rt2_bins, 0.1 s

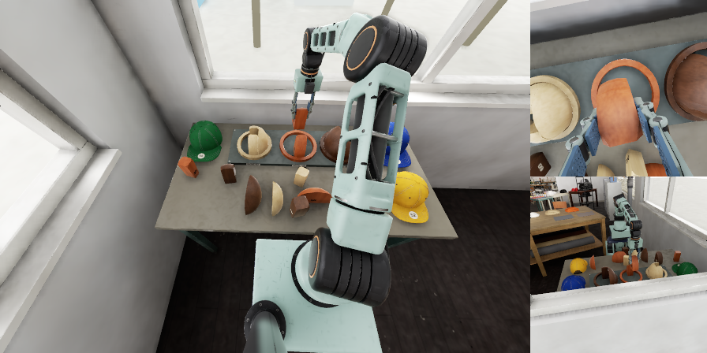R 662 1 205, 0 0 -100, 10 -100 0, 49. Base. Camera -11 137 731, 53 2 -85, 4 -100 0

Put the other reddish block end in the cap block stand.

0 130 126 110 128 128 125 192 128 128 128
